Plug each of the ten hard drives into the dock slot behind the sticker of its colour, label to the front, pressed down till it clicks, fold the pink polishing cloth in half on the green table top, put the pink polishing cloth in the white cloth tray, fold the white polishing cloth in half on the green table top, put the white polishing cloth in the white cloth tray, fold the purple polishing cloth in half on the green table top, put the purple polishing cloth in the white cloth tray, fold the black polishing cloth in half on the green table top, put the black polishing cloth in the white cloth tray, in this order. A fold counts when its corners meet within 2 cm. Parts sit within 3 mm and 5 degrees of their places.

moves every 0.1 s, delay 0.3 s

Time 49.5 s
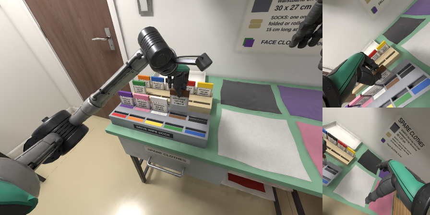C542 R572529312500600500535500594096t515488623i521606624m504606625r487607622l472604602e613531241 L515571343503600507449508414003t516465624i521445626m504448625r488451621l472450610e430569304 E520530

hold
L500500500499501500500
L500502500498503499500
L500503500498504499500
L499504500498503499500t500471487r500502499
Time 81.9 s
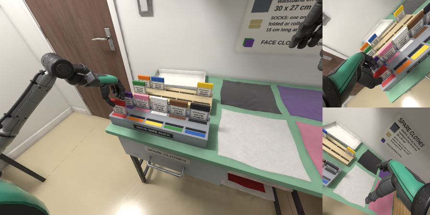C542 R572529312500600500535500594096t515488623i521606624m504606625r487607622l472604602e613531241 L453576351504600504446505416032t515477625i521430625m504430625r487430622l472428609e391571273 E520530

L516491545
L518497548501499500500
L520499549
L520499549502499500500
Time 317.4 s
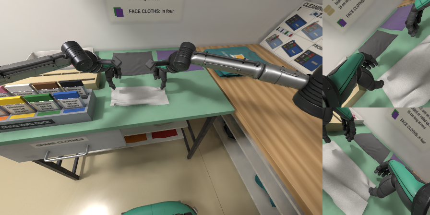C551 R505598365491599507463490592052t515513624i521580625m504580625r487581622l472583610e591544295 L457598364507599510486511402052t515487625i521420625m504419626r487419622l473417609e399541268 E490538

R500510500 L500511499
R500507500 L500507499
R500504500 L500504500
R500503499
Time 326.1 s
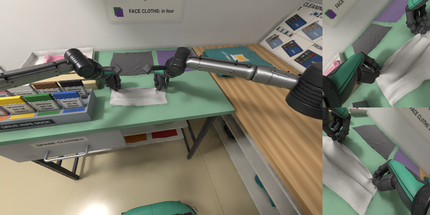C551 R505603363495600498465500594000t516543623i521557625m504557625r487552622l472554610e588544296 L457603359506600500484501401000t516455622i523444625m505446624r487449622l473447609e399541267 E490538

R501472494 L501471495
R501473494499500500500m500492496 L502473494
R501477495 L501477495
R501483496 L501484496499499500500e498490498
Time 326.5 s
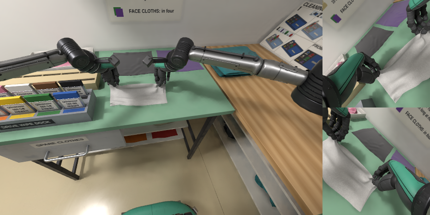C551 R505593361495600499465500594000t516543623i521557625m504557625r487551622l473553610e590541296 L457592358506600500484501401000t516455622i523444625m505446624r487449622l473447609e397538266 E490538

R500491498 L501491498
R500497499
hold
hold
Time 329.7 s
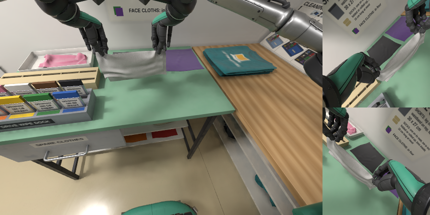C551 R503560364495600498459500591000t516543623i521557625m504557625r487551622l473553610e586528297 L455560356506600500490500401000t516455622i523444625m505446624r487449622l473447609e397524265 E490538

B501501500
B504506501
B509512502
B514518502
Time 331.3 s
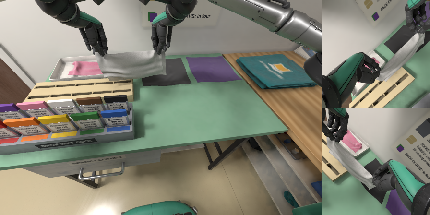C551 R503560364495600498459499591000t516543623i521557625m504557625r487551622l473553610e583528299 L455560357505600500490501401000t516455622i523444625m505446624r487449622l473447609e394524267 E490538

B535547507
B533544507
B530541505
B527536505
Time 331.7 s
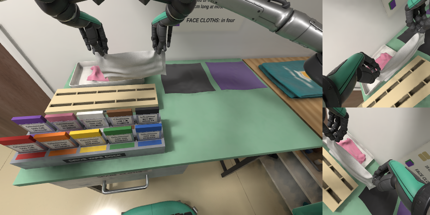C551 R503560364495600498459500591000t516543623i521557625m504557625r487551622l473553610e584528299 L455560356506600500490500401000t516455622i523444625m505446624r487449622l473447609e394524266 E490538

B523531504
B519526504
B515520503
B510514502
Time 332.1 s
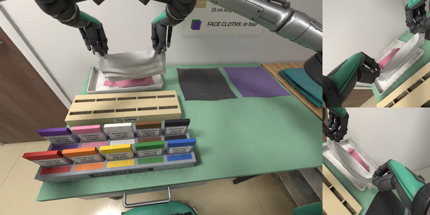C551 R503560364495600498459500591000t516543623i521557625m504557625r487551622l473553610e587528297 L455560356506600500490500401000t516455622i523444625m505446624r487449622l473447609e398524265 E490538

B506508501
hold
hold
hold
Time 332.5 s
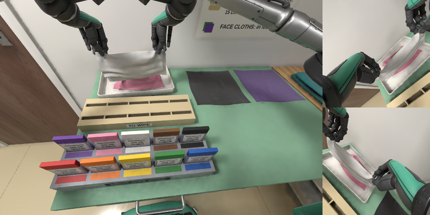C551 R503560364495600498459500591000t516543623i521557625m504557625r487551622l473553610e587528297 L455560356506600500490500401000t516455622i523444625m505446624r487449622l473447609e398524265 E490538

hold
hold
hold
hold
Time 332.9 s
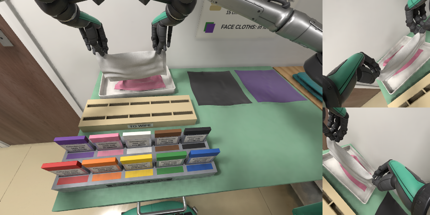C551 R503560364495600498459500591000t516543623i521557625m504557625r487551622l473553610e586528297 L455560356505600500490500401000t516455622i523444625m505446624r487449622l473447609e397524265 E490538

hold
hold
hold
hold
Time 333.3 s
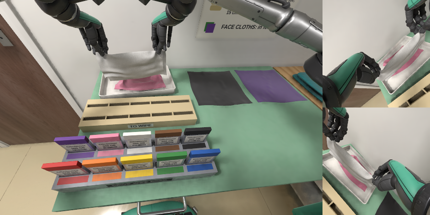C551 R503560364495600498459500591000t516543623i521557625m504557625r487551622l473553610e586528297 L455560356506600500490500401000t516455622i523444625m505446624r487449622l473447609e397524265 E490538

hold
R502504497 L502504497
R503509495 L503510495
R504515493 L504515493
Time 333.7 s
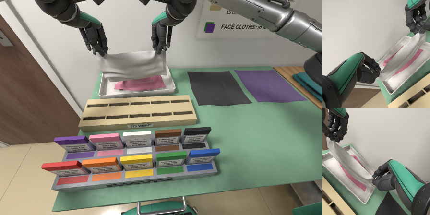C551 R503560364495600498459500591000t516543623i521557625m504557625r487551622l473553610e586528297 L455560356506600500490500401000t516455622i523444625m505446624r487449622l473447609e397524265 E490538

R505517492 L505516492
R505518491 L505518492
R505518493 L505519493
R503519496 L503520496
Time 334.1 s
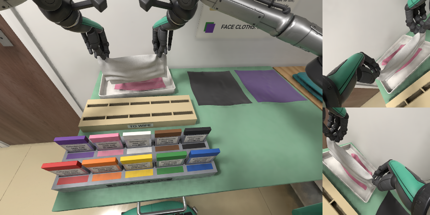C551 R504565362495600498459500591000t516543623i521557625m504557625r487551622l473553610e589531296 L456564354506600500490501401000t516455622i523444625m505446624r487449622l473447609e396526264 E490538

R502519500 L502520499
R500519505 L500519505
R499518509 L499517509
R498517512 L497516512e505503505
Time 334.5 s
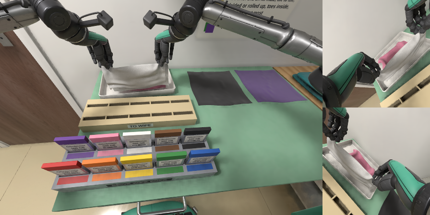C551 R506573360495600498459499591000t516543623i521557625m504557625r487551622l473553610e592534295 L458573352505600500490500401000t516455622i523444625m505446624r487449622l473447609e395530264 E490538

R497515514 L497515513
R497513515 L498514514
R497513514 L497514515
R498513515500500500500 L497513515
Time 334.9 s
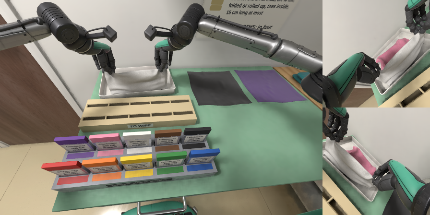C551 R505581365495600498459500591000t516543623i521557625m504557625r487551622l473553610e589537296 L457581357506600500490500401000t516455622i523444625m505446624r487449622l473447609e397532266 E490538

R497513515e489502505 L497513515
R498513515 L498513515
R497512515 L497513516
R497513516 L497512516
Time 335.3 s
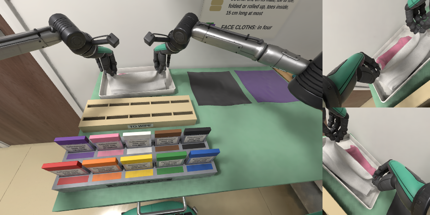C551 R505586370495600497459500591000t516543623i521557625m504557625r487551622l473553610e585539298 L456586362506600500490500401000t516455622i523444625m505446624r487449622l473447609e400535269 E490538

R497513516 L497512515500500501500
R497512516 L497512515
R498511515 L497512515
R498511513 L497511514
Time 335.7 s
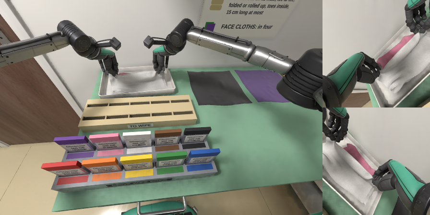C551 R503592378495600497459500591000t516543623i521557625m504557625r487551622l473553610e579541300 L455592370505600499490500401000t516455622i523444625m505446624r487449622l473447609e405537273 E490538

R498508511 L498507511
R499504506 L499504506
hold
hold
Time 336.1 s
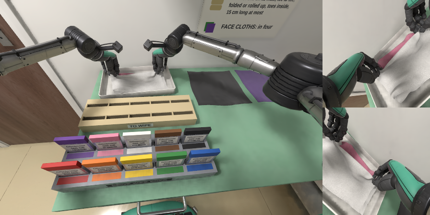C551 R502596383495600497459500591000t516543623i521557625m504557625r487551622l473553610e574543301 L454596375505600499490500401000t516455622i523444625m505446624r487449622l473447609e410540276 E490538

hold
hold
hold
hold
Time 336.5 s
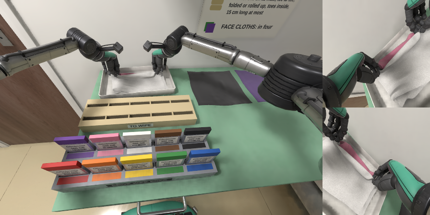C551 R502597384495600498459500591000t516543623i521557625m504557625r487551622l473553610e574543301 L454597376505600499490500401000t516455622i523444625m505446624r487449622l473447609e410540276 E490538

R500503503 L499503503
R499506506 L499506505
R499508506 L499507506
R499506505 L499505505
L500503503e504498502
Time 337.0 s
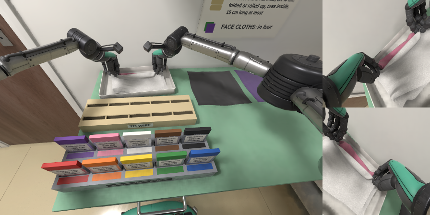C551 R502598385495600498459500591000t516543623i521557625m504557625r487551622l473553610e572544302 L454598377505600499490500401000t516455622i523444625m505446624r487449622l473447609e411541277 E490538

R500500501
hold
hold
hold
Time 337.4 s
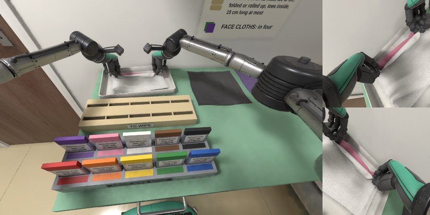C551 R502600386495600498459500591000t516543623i521557625m504557625r487551622l473553610e570545302 L454600378505600499490500401000t516455622i523444625m505446624r487449622l473447609e413541278 E490538

hold
R500499501t502522489i499485494m501493497r500501500l500501500 L499499501t502482491i497514494m500504498r500499500l500499500
Rt500508496i500494497m500498499r500506500l500505500 L499499502t500496498i498505498m500499500r500495500l500495500
R499500502t499496501i500500499m500501501r500507500 Lt500507502i498499499m500497501r500493500l499493500
R500500502t499487501i500507500m500507500r500510500l498511500 L499500502t500515503i499493500m500491501r501491500l500492500
R499498502t499490502i500503501m500504501r500505500l500505500 L500499502t500512503i500496500m499496501r500495500l500495500
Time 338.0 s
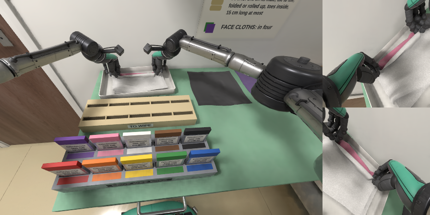C551 R502600387495600498459500591000t516542623i521557625m504557625r487553622l473555610e570545302 L454600379505600499490500401000t515455622i522443625m504445624r487447622l473445609e413541278 E490538

R500496502t499488501i500507501m500507500r500507500l501506499 L500496502t500512501i500493500m500493500r500493500l500493500
R500493502t500494500r500505500l501506500 L500493502t500506500i500495500m500496500r500494500l500494500
R500489502t500497500l500505500 L500489502i500496500l500495500
R499484501 L500485501m500498500
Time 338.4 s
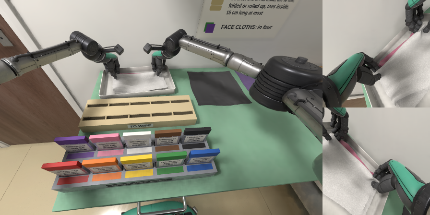C551 R502600388495600498459500591015t515532624i521562626m504562626r487561622l472563610e569545302 L454600380505600499490500401014t515468625i521439625m504438625r488439622l472438609e414541278 E490538

R500480498t500499500i500502500m500502500r500502500l500502500 L501480498t500502500i500498500m500498500r500498500l500498500
R501477495t500498500r500502500l500502500 L501477495i500498500m500497500r500497500l500497500
R503476490t500496500i500504500m500504500r500504500l500504500e512487499 L502475490t500504500i500497500m500496500r500496500l500496500
R502478487e514487498 L502477486t500503500
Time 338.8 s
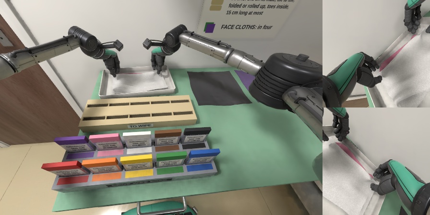C551 R501595388495600498459500591023t515527625i521566626m504566625r487566622l473568609e569543302 L453595380505600499490500401023t515472624i521434625m504434625r488434622l472432609e414539278 E490538

R502486490 L502486489i500498500
R500495495
hold
hold
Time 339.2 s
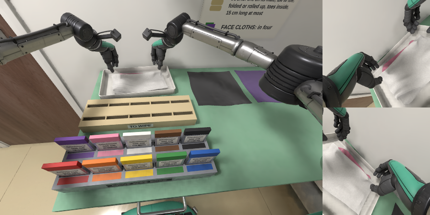C551 R502585384495600498459500591031t515524624i521570626m504570625r487570622l473572609e574538302 L454585376505600500490501401031t515476624i521431625m504430625r488430622l472428609e410535276 E490538

R500499500
hold
R500498499 L500498499
hold
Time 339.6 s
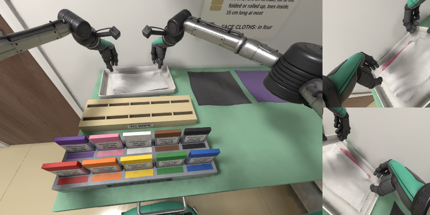C551 R502585384495600498459500591031t515524624i521570626m504570625r487570622l473572609e574538301 L454585376505600499490500401031t515476624i521430625m504430625r488429622l472428609e410535276 E490538

R500498500
hold
hold
hold
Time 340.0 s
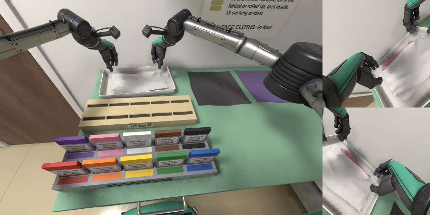C551 R502585384495600498459500591031t515524624i521570626m504570625r487570622l473572609e574538302 L454585376505600499490500401031t515476624i521430625m504430625r488429622l472428609e410535276 E490538

L501502495502499500500t500506500i500494500m500495500r500494500l500494500
L503505490505499499500t500511500i500490500m500490500r500490500l500491500
L503508484507499499500l500491500
L504509481507499499500t500505500e480501485
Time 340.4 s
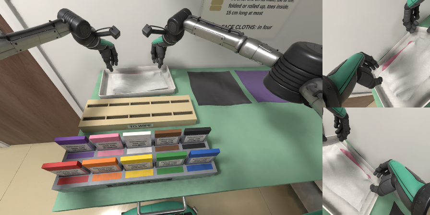C551 R502585384495600498459500591031t515524624i521570626m504570625r487570622l473572609e574538302 L454585376505600500490500401032t515476624i521430625m504429625r488429622l472427609e409535275 E490538

L505511480507499500500
L505511481506499500500
R500500500 L503512484506499499500
L502510488506499499500
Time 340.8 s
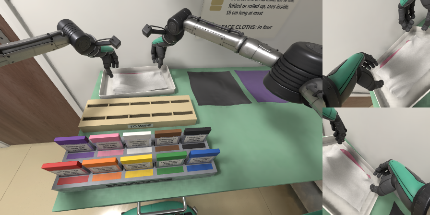C551 R502585384495600498459500591031t515524624i521570626m504570625r487570622l473572609e574538302 L456589369506599511492511401051t515486624i521420625m504420625r488420622l472417610e401536270 E490538

L501513494
L500515499
L499515503500500500500
L500513504
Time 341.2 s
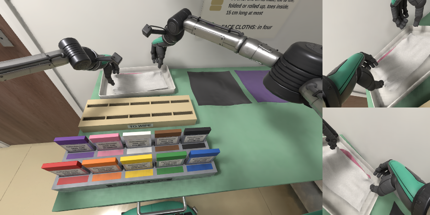C551 R502585384495600498459500591031t515524624i521570626m504570625r487570622l473572609e574538302 L457594364507598519494519402052t515487624i521420625m504420625r488420622l472417610e397540266 E490538

L500510506
L499508505
L499506504
L500504502
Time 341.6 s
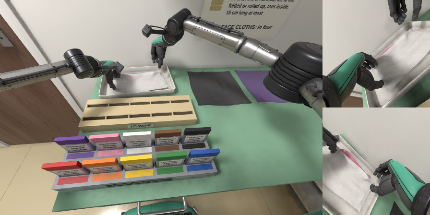C551 R502585384495600498459500591031t515524624i521570626m504570625r487570622l473572609e574538302 L457599366507598518494519402052t515487624i521420625m504420625r488420622l472417610e398542267 E490538

hold
L500500500
hold
hold
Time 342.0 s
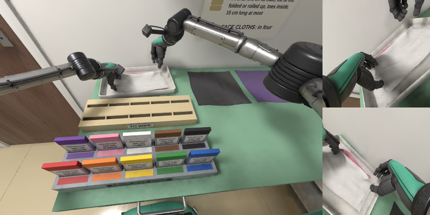C551 R502585384495600498459500591031t515524624i521570626m504570625r487570622l473572609e574538302 L456601367507598518494519402052t515487624i521420625m504420625r488420622l472417610e399543267 E490538

hold
hold
L500501500
Lt501500500
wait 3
L500502501
L500503500
L500503498t501500500
L501503497
L502503496
L502502495e498498499
L502502495t502503501
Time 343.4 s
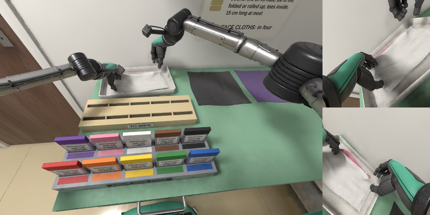C551 R502585384495600498459500591031t515524624i521570626m504570625r487570622l473572609e574538302 L456602367507598518494519402051t515486624i521420625m504420625r488420622l472417610e399543267 E490538

L502502495
L502502494t502506501
L503502494t502508500
L503502494
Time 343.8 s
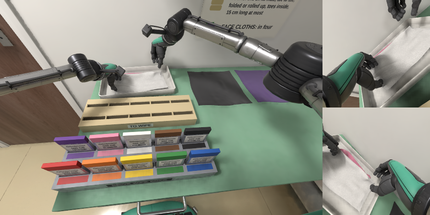C551 R502585384495600498459500591031t515524624i521570626m504570625r487570622l473572609e574538302 L457601365506598519494519402047t514482624i521420625m504420625r488420622l472417610e398543267 E490538

L502502495t502510500
L502502496t503510501
hold
L501502498t502510501
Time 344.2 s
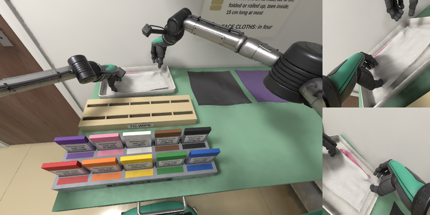C551 R502585384495600498459500591031t515524624i521570626m504570625r487570622l473572609e574538302 L458601363506598519494519402048t515483624i521420625m504420625r488420622l472417610e397543266 E490538

hold
Lt502510500
L500501499
L500498499t502510500
L500492500t502509500
L500486503
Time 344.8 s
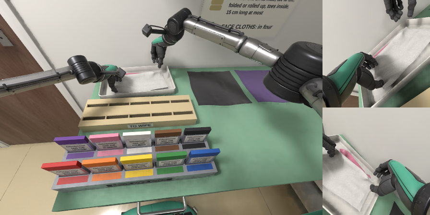C551 R502585384495600498459500591031t515524624i521570626m504570625r487570622l473572609e574538302 L458601363507598518493519402052t515487625i521420625m504420625r488420622l472417610e397543266 E490538

L497478509t499496500i500501500r500504500l500504500
L495473514t499485499i500505500m500502500r500505500l500506500
L494471519t498495500i500499500m500500501r500499500l500499500
L494475520t499498500i500502500m500502500r500498500l500498500e509487509
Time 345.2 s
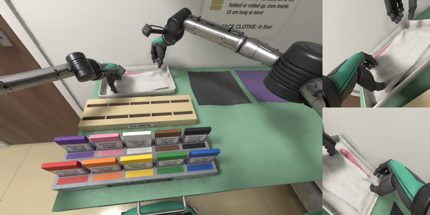C551 R502585384495600498459500591031t515524624i521570626m504570625r487570622l473572609e574538302 L457596364506598518494519402059t517494625i521420625m504420625r488421622l472418610e397541266 E490538

L495484514i500497500m500499500r500496500l500496500
hold
hold
hold
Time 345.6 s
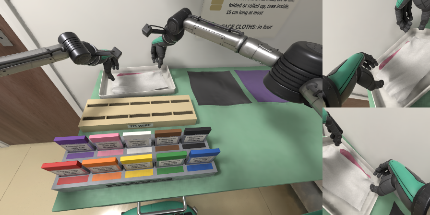C551 R502585384495600498459500591031t515524624i521570626m504570625r487570622l473572609e574538302 L455587371507598518493519402050t515487625i521422625m504421625r488421622l472419610e400536269 E490538

L498509492499496500500
L497518484498493500500
L498523479499494500500
L500521481
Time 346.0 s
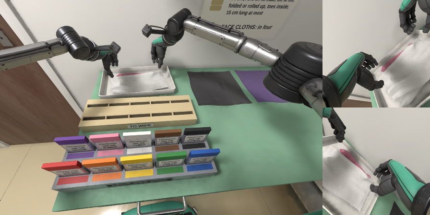C551 R502585384495600498459500591031t515524624i521570626m504570625r487570622l473572609e574538302 L455587372507598518494519402052t515487625i521420625m504420625r488419622l472417610e400537269 E490538

L500520488
L501517495
L500514500
L500511502
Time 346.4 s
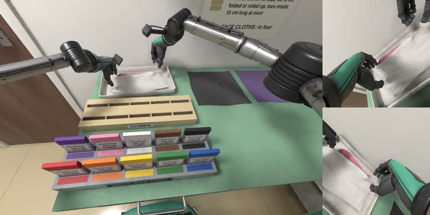C551 R502585384495600498459500591031t515524624i521570626m504570625r487570622l473572609e574538302 L454595364505598518501518402052t515487625i521420625m504420625r488419622l472417610e397541266 E490538

L499508502
L500505502
hold
hold
